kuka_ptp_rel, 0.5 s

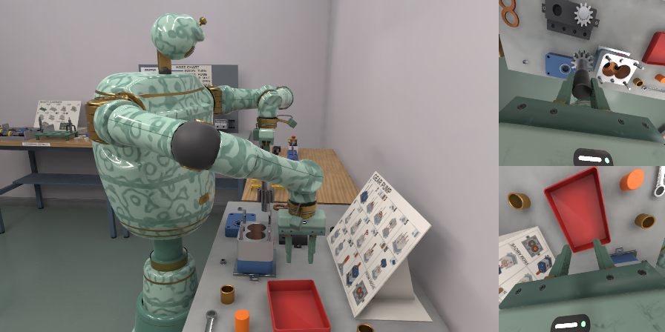R joints 92 24 -113 86 -111 79 -69, 482 -122 154, 0 0 -100, -95 -32 0, 42. L joints 91 54 -84 142 132 -115 143, 280 192 297, -1 0 -100, 30 -95 -1, 30. Torso joints 467. Base. Camera 657 -895 621, -36 89 -28, 93 37 0

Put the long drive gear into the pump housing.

R: PTP_REL {A1 -0.06, A2 -0.19, A3 -0.02, A4 -0.10, A5 -0.04, A6 0.02, A7 0.10}
L: PTP_REL {A1 4.75, A2 -21.72, A3 -0.87, A4 -10.49, A5 2.66, A6 1.19, A7 11.36}
L: GRIP(0.0)
